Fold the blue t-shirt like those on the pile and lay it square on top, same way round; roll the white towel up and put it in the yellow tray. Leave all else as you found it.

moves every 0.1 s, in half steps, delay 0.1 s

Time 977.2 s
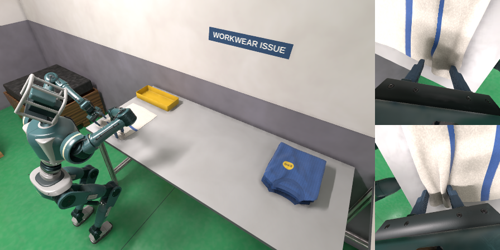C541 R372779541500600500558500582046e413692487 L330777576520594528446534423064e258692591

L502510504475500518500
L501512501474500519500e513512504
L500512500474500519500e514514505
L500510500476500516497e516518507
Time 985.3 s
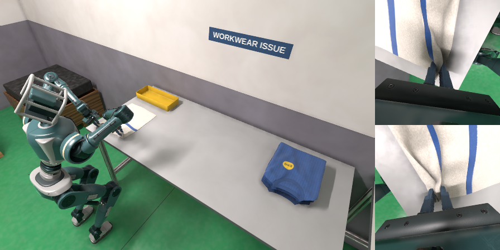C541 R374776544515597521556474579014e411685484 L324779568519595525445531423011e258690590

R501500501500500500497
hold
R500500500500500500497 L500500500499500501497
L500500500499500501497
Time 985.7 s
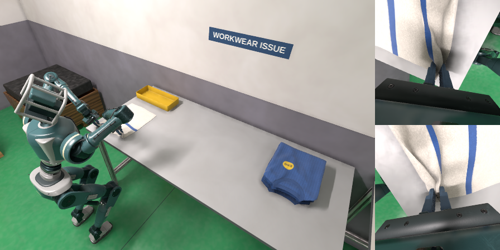C541 R374776544515597521556474579011e411685484 L324779568518595525445531423008e258690590

hold
hold
L500502500
L499502499
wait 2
R501502501
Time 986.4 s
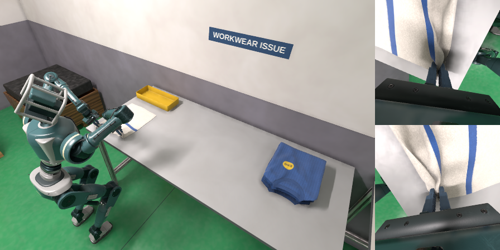C541 R374776544515597521556474579011e411685484 L324779567518595525445531423007e258690590

hold
hold
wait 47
R497494492 L499494499e498490496
R497488483 L497488494497500503500
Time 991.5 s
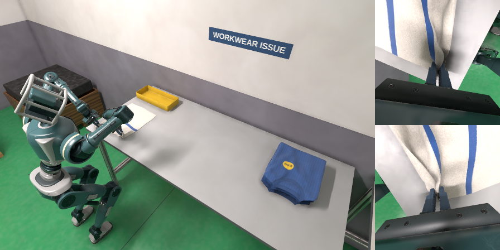C541 R374776544515597521556474579011e411685484 L324779567518595525445531423007e258690590

R497486480497500500500 L496484493
R495486482 L496484493497500503500
R495486482 L496484493494500503500
R495488482499500501500 L496484493
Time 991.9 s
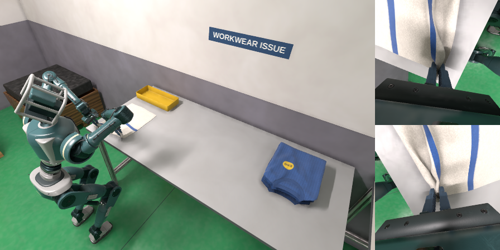C541 R373773540514597520556475579011e411683480 L323775566516596522444527422007e257688589

R492492479 L494488492496500502500
R491496478497500503500 L491492489496500504500
R490496476494500503500 L490494487496500504500
R491496475 L491494486496500504500
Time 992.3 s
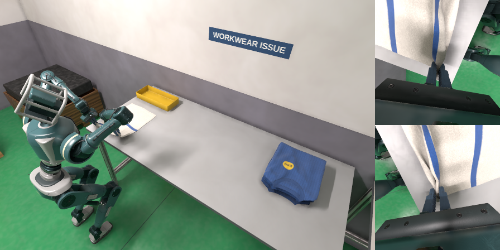C541 R372771536513597519556477579011e412683478 L321773564514597520444524421007e255687589

R490498473497500503500 L491494486494500503500
R490498476496500504500 L491496486494500503500
R490498476494500503500 L490496487496500504500
R490498476496500502500e497492492 L490496487496500504500
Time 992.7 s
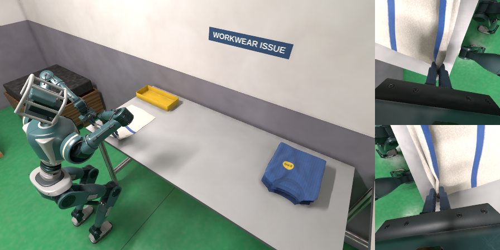C541 R370771530511598516557480580011e413683475 L319772561512598516443520420007e254687588

L494496492
R498500496
hold
hold
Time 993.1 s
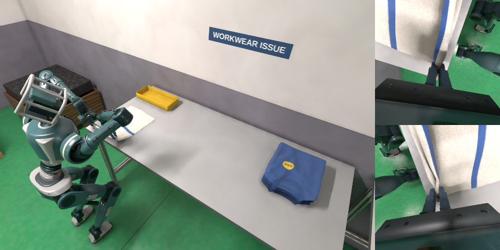C541 R368770527510598515557482580011e412682474 L318771559510598514443518420007e254686588

hold
R500504497486500509500 L500504500487500507500
R500506494475500518500 L499506499476500516500
R501504496472500520500 L499506499472500520500e504514510
R498502496472500520500 L499504499472500520500
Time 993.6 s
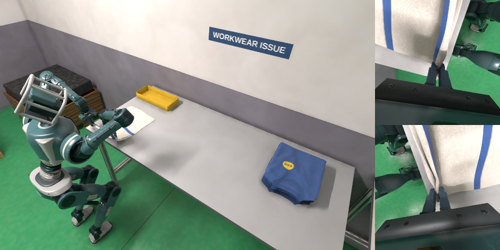C541 R368771527504600505558493581011e414684475 L318772559504600506442507419007e254689589

R498504496472500520500 L499504499472500520500
R501504496472500520500 L499506499474500519500
R501504499474500519500 L499506501475500518500
R500506500474500519500e502522524 L499506501475500518500
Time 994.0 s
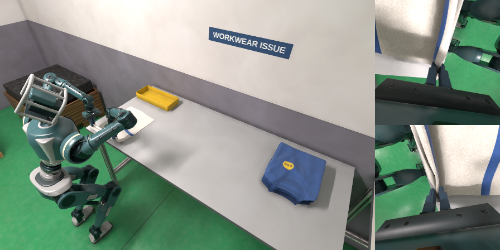C541 R368772526489598485557519580011e416690478 L318773559489598485443481420007e257693592

R501508501475500518500 L500508503475500518500
R501506501475500518500 L501508501476500519500
R501506501475500518500 L501506501476500519500
R503506503475500518500 L500506503475500518500e526524505
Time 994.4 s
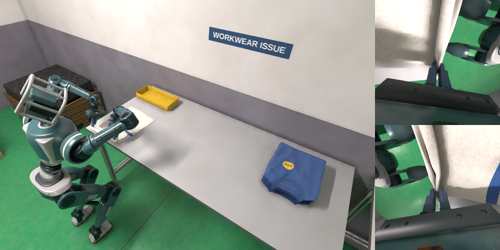C541 R369773526476591467553541574011e417696483 L318774559476591466447459426007e261700594

R503506506481500515500 L503508506481500515500
R504504507486498512500 L504506507485500510500
R506504508486500509500 L506506508486500509500
R506506508486500509500 L504506510487500510500
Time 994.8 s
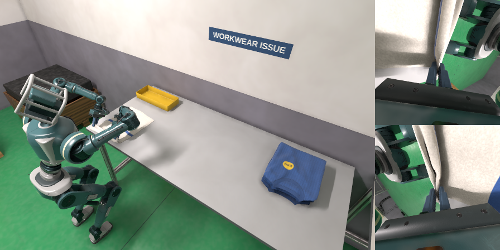C541 R370775528466581452547559566011e416703490 L319775560466581452453441434007e267706595

R507506507486500509500 L504506510487500510500
R509504508487500510500 L506504508487500510500
R509504511487500510500e491514521 L509504511489500509500
R509504514490500507500 L509504514490500507500
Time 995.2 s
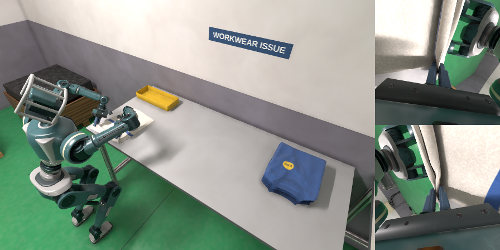C541 R371776530460573445542568560011e415708494 L320777562461573444458432440007e272710595

R509504514490500504500 L509504514492500506500
R509502511492498506500 L507502513492500506500
R507500507494498506500 L506502508
R503500503 L503502503499502501500
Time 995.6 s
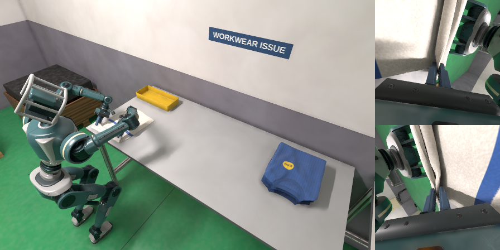C541 R373776532457568440539574555011e413710497 L322777565458568440461426445007e275713595

hold
hold
R497496497500500497508 L497496497500500500509
R496492493500500497516 L496492496500500500517
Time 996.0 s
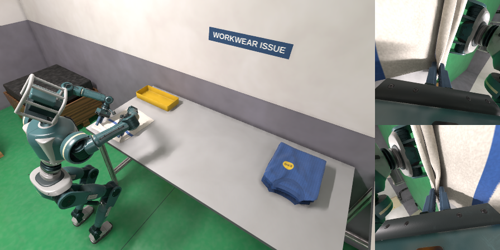C541 R373776532457567439538575555011e413711498 L323777565457567440461426446007e276714595

R497490492500500500500 L494490494
R500492494 L494492497500498500507
R508496491 L490496504e492488500
R517498485501500499500 L485498510501500499500e487490502
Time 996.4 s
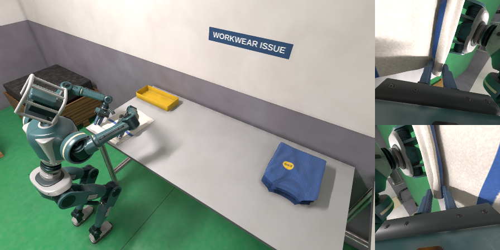C541 R373775531457567439539574555027e414710496 L321776564457567439461426445024e274713595

R522500483 L483500512e483496503
R521500484501500499500 L483500512501500499500
R522500485501500499504 L483500512503500500504
R521500484503500500500 L483500512
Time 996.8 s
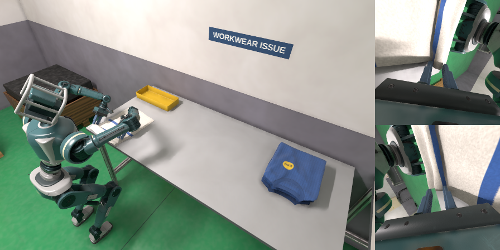C541 R377774528458568440539573555027e416709492 L318776567458568440461427445024e271711595

R521500484503500500500 L482500513501500499497
R518498487503500497500 L483496512503500497500
R510488493511500491500e505476477 L492488503513500490504
R499480499521500484503e504460470 L500480497522500485507
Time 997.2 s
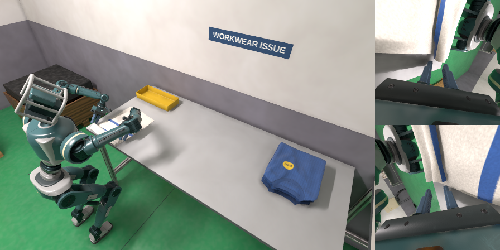C541 R382774524459571442541571558031e419706486 L314775570459571442459429442025e265709596

R493476502526500481500e503458465 L503474494525500482500
R492476503526500481503e502460463 L506472494526500481511
R493476502526500481500 L506472494526500481500
R492476503526500481500 L506474494525500482510e473460488
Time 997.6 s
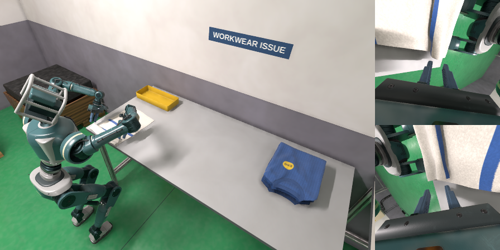C541 R380769525468584455548555568037e419700481 L314770569469584455452445432028e259703595

R490486504525500482500 L505486491525500482500
R487498505524500481503 L508498489525500482500
R485504505524500481500 L510502487524500484500
R483502506524500484500 L511500488524500484503
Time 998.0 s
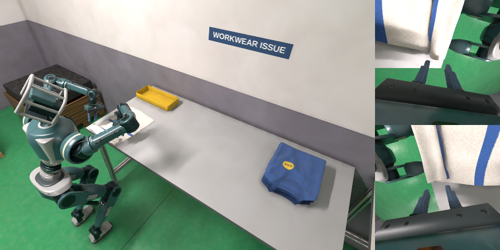C541 R378766526483595475555530578040e419692473 L316767566482595475445469422038e254695592

R486502506524500484500e491476489 L512500487524500481500
R486502506525500482503 L511500486524500481500
R486500506525500482500 L510500487525500482500
R486500506525500482500 L512500487525500482503e504472487
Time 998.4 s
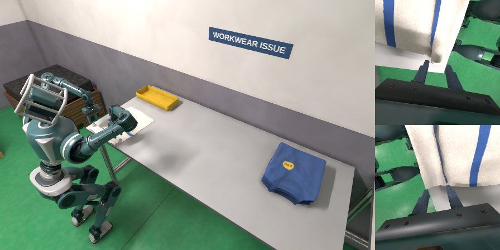C541 R374767527495600493557508581043e417687471 L318767563496600493442492419041e252690590

R486500506525500482500 L512500487524500484500e508470486
R486500506522500483500 L510498487521500484500
R492500503513500490500 L505498491513500490500
R496500502506500497505
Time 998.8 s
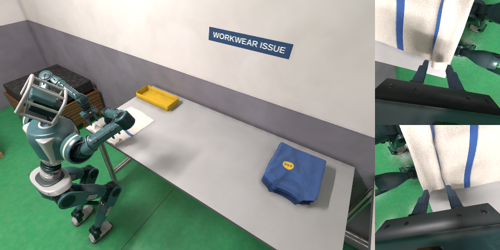C541 R371766528507599509557489581043e415684471 L321767561507599509443511419044e254686588

R501500501
L500500500500500500500
R500500500499500501497
hold
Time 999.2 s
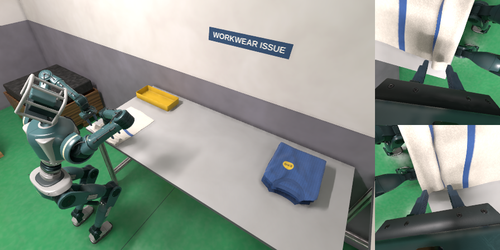C541 R371766528508599512557486581048e414683471 L321767561508599511443514419044e254685588

hold
hold
R494508492 L496510493500500500496
R487518485501502499497 L493518485500500500492
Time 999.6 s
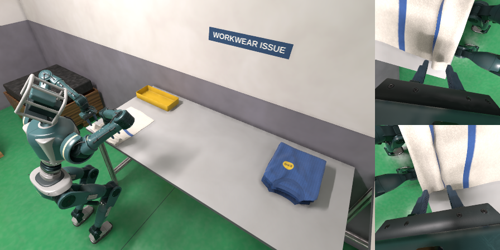C541 R371766528507599511557487581045e415684471 L321767561508599511443514419044e254685588

R483522483e492494514 L491522480
R483522483500500500497 L491522480500500500496
R484520482 L490522479
R484520482 L493520482
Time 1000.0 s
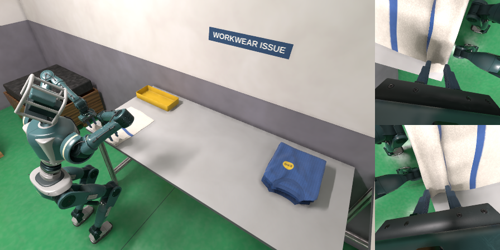C541 R367771524508599512558486581039e414683474 L319772556508599511443514419032e257686588

R488520489 L494518489
R497518497 L497518497
R500518500 L500518500
R500518500 L500518500
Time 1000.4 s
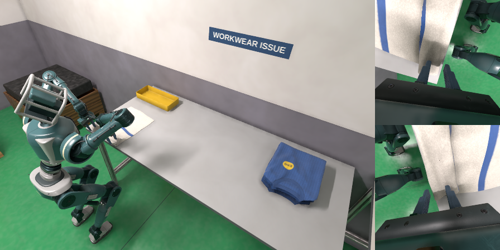C541 R365775522508599512558486581039e414685476 L318776554508599511443514419032e260688589

R500518500 L500518500
R500516500 L500516500
R500510500 L500510500
Le506494497
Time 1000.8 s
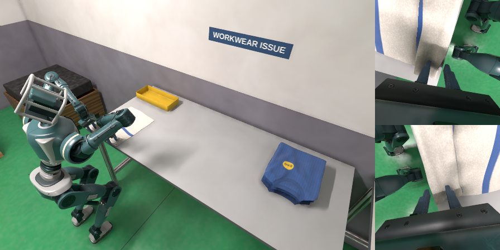C541 R365779522508599512558486581039e414686478 L318780554508599511443514419032e261690590

hold
R500500500500500500497 L500500500500500500494
hold
R500500500499500499497
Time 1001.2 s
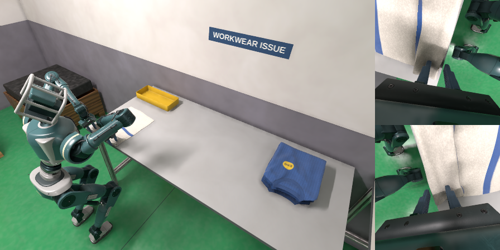C541 R365779522508599511558486581036e414686478 L318780554508599511443514419026e261689590

hold
R500500500500500500497
L500500500500500500493
R500500500500500500497
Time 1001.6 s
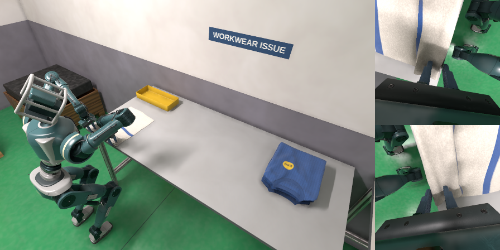C541 R365779522508599511558486581030e414686479 L318780554508599511443514419026e261689590

hold
R500500500500500500497
hold
R500500500500500500497
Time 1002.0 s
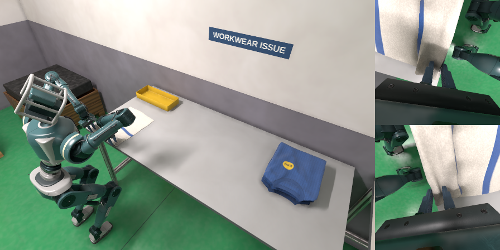C541 R365779522508599511558486581024e414686479 L318780554508599511443514419019e261689590

hold
hold
R500500500500500500497 L500500500500500500492
hold
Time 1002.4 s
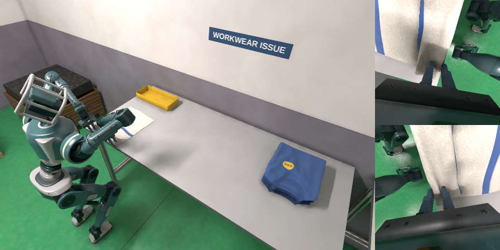C541 R365779522508599511558486581018e414686479 L318780554508599511443514419019e261689590

R500500500500500500497
hold
R500500500500500500497 L500500500500500500496
hold
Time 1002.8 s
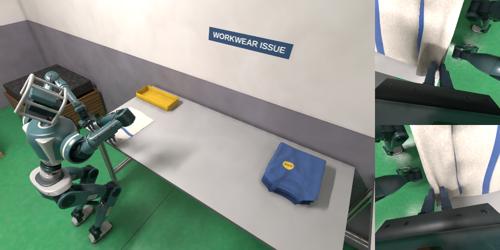C541 R365779522508599511558486581013e414686479 L318780554508599511443514419007e261689590

R500500500500500500497
hold
R500500500500500500497
hold
hold
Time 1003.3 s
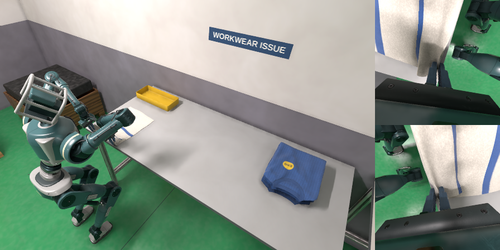C541 R365779522508599511557486581010e414686479 L318780554508599511443514419006e261689590

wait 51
R504492501494500503500 L501490501496500504500
R507482504490500507500 L503480506490500507500
R507476504489500509500 L504476507490500507500
R507476504489500509500e501496484 L504478507490500507500
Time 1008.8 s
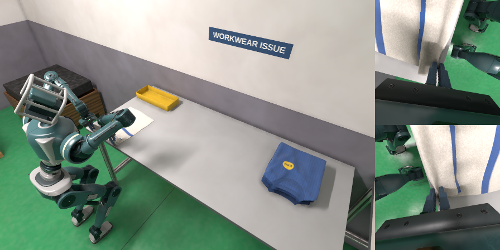C541 R366777523506600508558491581010e414686477 L318778555506600508442509419006e260688589

R507480507489500509500 L507482507489500509500
R509486508489500509500 L507486510487500510500
R509488508486500509500 L509488511486500509500
R509488508486500509500 L509488511486500509500
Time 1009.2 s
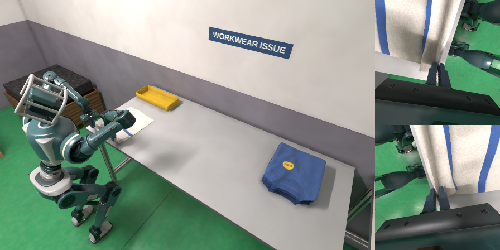C541 R368773524499600499558501581010e415686475 L319773556499600499442499418006e258689590

R509488508489500509500 L507488510489500509500
R509488508487500510500 L509490508489500509500
R509492508485500510500 L510492510486500509500
R509496511485500510500 L512494514483500512500e516510504
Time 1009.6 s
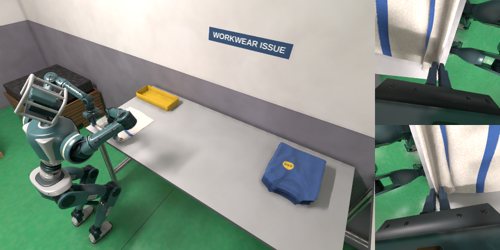C541 R370770526491599488557515580010e417690476 L322771559492599488443486419006e259692591

R510496513486500512500 L512496514483500512500
R510496513483500512500 L512496514486500512500
R512496514483500512500 L512496514486500512500
R512496514483500512500 L513498515483500512500
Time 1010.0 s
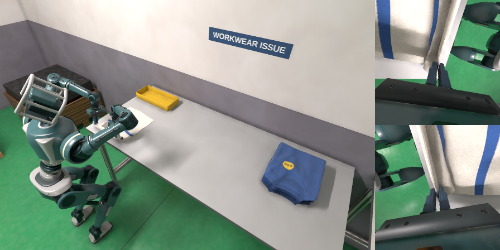C541 R372769529484596478556527578010e417692479 L324770561484596478444473422006e263694592

R512500511486500512500e496512521 L513502512483500512500
R512506511486500512500 L512506514485500510500
R512508511485500510500 L512508514486500509500
R512508514485500510500 L512508514486500512500
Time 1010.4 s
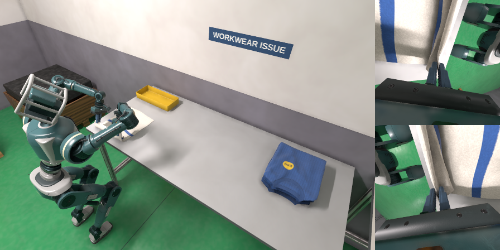C541 R375769531476591467553541574010e416696484 L327770564476591466447459426006e268699593

R512508514485500510500 L512508514486500512500
R512508511485500510500 L512510514486500509500
R509510508489500509500 L510512510486500509500
R506514508490500507500 L509514508489500509500e527518498
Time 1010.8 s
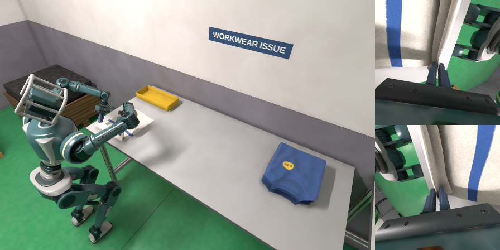C541 R377771534469584456549554569010e415701490 L329772568469585456451447431006e273704593

R507514507489500509500 L507516507490500507500e525516497
R507514507489500509500 L506518508489500509500
R507516507490500507500 L506518508489500509500
R507514507490500507500 L507514507490500507500
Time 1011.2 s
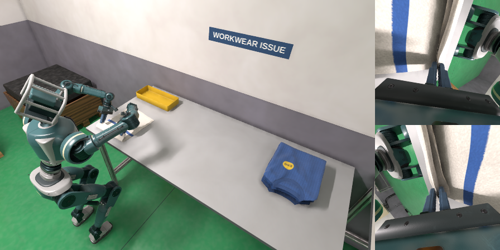C541 R379774536464578450545562564010e414706494 L331775569464578449455438436006e279709593

R504508504493500504500 L504508504
hold
L500500500500500500500
hold
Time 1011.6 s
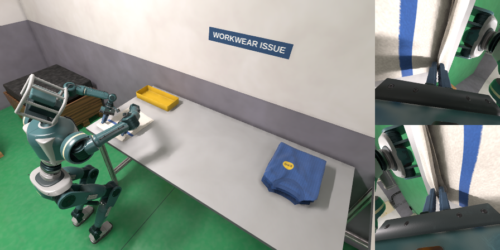C541 R380776537461574446543567561010e414710497 L332777570462575446457433439006e282712593

hold
R497494497e499488499
R497486494501500499500
R497482494503500497500
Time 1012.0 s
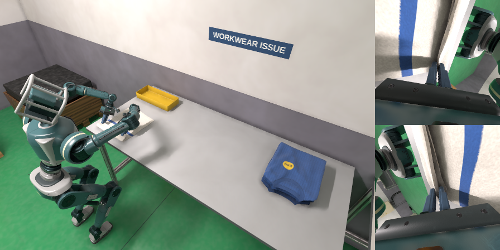C541 R379775536461575446543567561010e414707496 L332777570462574445457433439006e282712593

R496482496503500497500
R494482494
R496482493501500499500
R493482490
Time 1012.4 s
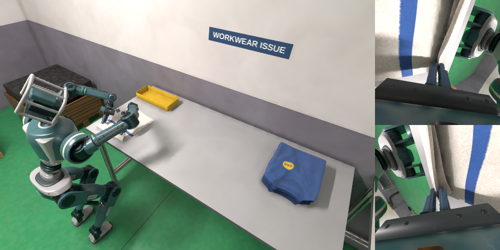C541 R378772535462576447544565562010e414705494 L332777570462574445457433439006e282712593

R490482487
R488482486
R490482487
R494490492
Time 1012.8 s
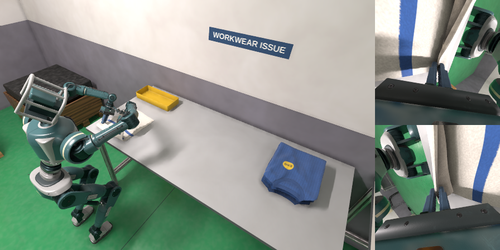C541 R376767532463576448545564562010e415702491 L332777570462574445457433439006e282712593

R498496496
hold
hold
R507506507
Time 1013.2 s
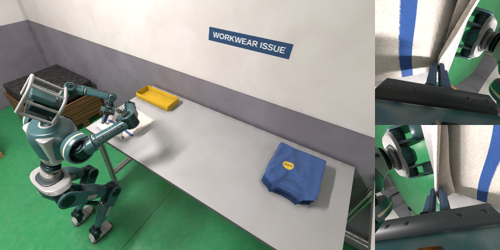C541 R375766532462576448545565562010e415702491 L332777570462574445457433439006e282712593

R512510511499498501500
R513512512497498503500e492508517
R512512514494500503500
R512514514
